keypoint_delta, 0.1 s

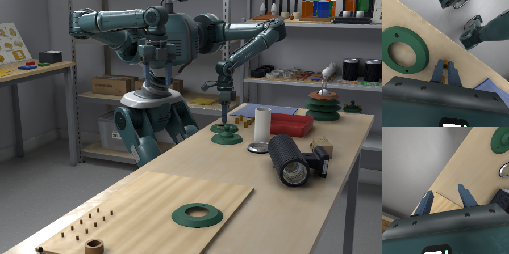R -108 306 1650, 0 100 0, 90 0 43, 60. L 135 538 2083, -1 100 0, 6 0 100, 14. Base. Camera 1311, 0 27 96, 100 1 0

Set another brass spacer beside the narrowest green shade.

R508501503497501505502501493 L501503500499499487501499514 B500500500
